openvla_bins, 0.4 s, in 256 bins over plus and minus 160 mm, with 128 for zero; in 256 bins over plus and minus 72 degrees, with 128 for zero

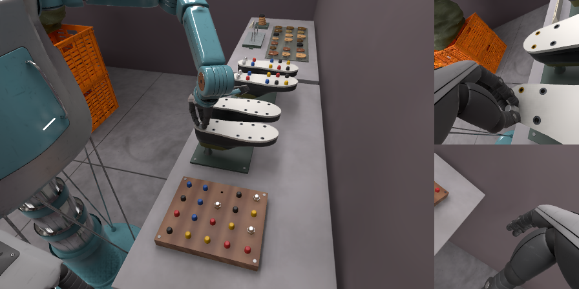R -195 190 308, 2 73 68, 94 22 -26, 96, tips 15 -12 123, 21 106 124, 4 106 125. L -46 -66 755, 1 73 68, 55 56 -62, 8, tips 15 -35 124, 24 -56 125, 6 -59 125. Base. Camera 586, -1 -73 -68

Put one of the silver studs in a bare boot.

128 128 128 128 128 128 255 128 128 128 128 128 128 128 128 128 128 128 128 128 128 128 19 126 143 134 130 120 131 128 120 132 128 128 128
